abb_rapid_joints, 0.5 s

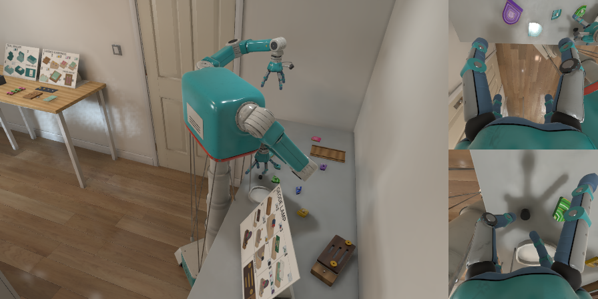R joints 38 25 -81 117 -140 92 5, 222 -71 61, 0 2 -100, 0 -100 -2, 36, tips 0 -24 123, 93 0 111, 0 25 123, -92 0 112. L joints 88 53 -58 104 -77 104 -18, 423 176 438, 0 0 -100, 0 -100 0, 126, tips 0 73 123, 73 0 123, 0 -73 123, -73 0 123. Torso joints 647. Base. Camera -541 -1082 1058, 38 73 -57, 89 -45 2
T_ROB_R: MoveAbsJ [38.3,24.5,-80.9,116.5,-139.6,92.1,5.2], vmax, fine, tool0;
T_ROB_R: g_MoveTo 35.8;
T_ROB_R: Set_thumb [0.0,-24.4,122.9];
T_ROB_R: Set_index [92.9,0.0,111.5];
T_ROB_R: Set_middle [0.0,24.8,123.2];
T_ROB_R: Set_ring [-91.7,0.0,112.4];
T_ROB_L: MoveAbsJ [87.9,53.1,-58.1,104.1,-77.5,103.8,-18.5], vmax, fine, tool0;
T_ROB_L: g_MoveTo 126.1;
T_ROB_L: Set_thumb [0.0,72.7,123.1];
T_ROB_L: Set_index [72.8,0.0,123.1];
T_ROB_L: Set_middle [0.0,-72.8,123.1];
T_ROB_L: Set_ring [-72.8,0.0,123.1];
Set_torso [647.3];
Set_base [0.0,0.0,0.0];

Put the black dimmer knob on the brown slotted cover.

T_ROB_R: MoveAbsJ [37.4,24.9,-82.0,114.2,-140.9,89.4,3.9], vmax, fine, tool0;
T_ROB_R: g_MoveTo 36.2;
T_ROB_R: Set_index [96.8,0.0,107.7];
T_ROB_R: Set_middle [0.0,25.2,122.7];
T_ROB_R: Set_ring [-95.9,0.0,108.3];
Set_base [0.0,-0.1,0.0];
